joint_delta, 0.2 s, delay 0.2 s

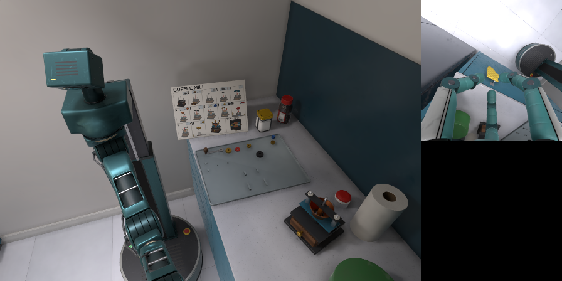R joints -14 78 49 -8 -88 -170, 704 144 246, 0 0 -100, -100 -3 0, 33, tips 0 -25 152, 22 12 152, -22 13 152. Torso joints 646. Base. Camera 793 200 991, -71 16 -68, 26 96 -4

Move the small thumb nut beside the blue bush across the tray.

R500504487500508501499i500500500m500500500 B456500502
